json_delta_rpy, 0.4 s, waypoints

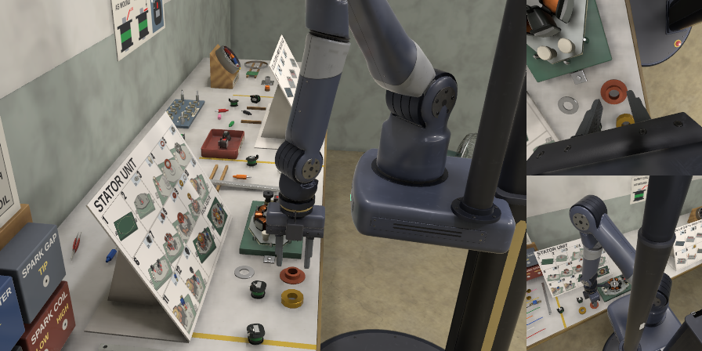R 274 218 842, 0 0 -100, -99 -12 0, 44. Base. Camera 148 1086 1483, 19 -87 -46, -97 -22 2

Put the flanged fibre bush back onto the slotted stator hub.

{"arm": {"position": {"x": 0.9, "y": -1.4, "z": -20.6}, "rotation": {"roll": 0.1, "pitch": 0.0, "yaw": 0.0}}, "base": {"forward": -0.1, "left": 0.0, "turn_left": 0.0}}
